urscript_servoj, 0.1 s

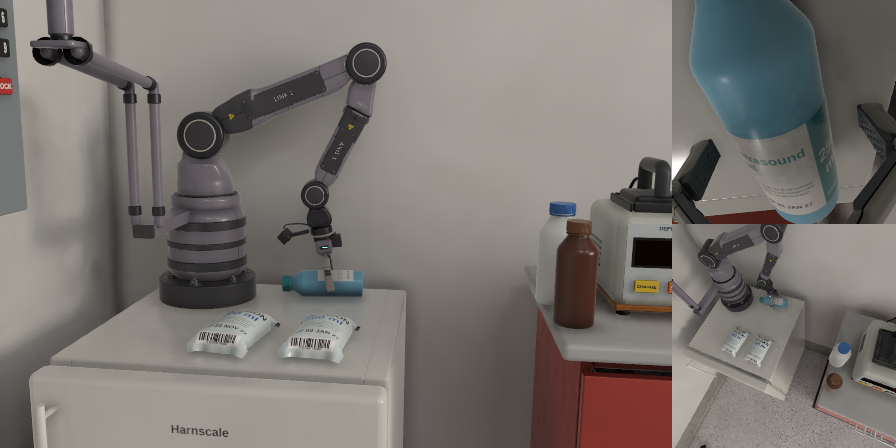R joints -9 62 146 0 -37 0, 259 39 24, 17 2 -99, -15 99 0, 92. Camera 484 -1396 406, -15 97 -17, 99 15 0
servoj([-0.1493, 1.0781, 2.5397, 0.0020, -0.6459, -0.0033])
rq_move(0)

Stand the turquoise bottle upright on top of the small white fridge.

rq_move(111)
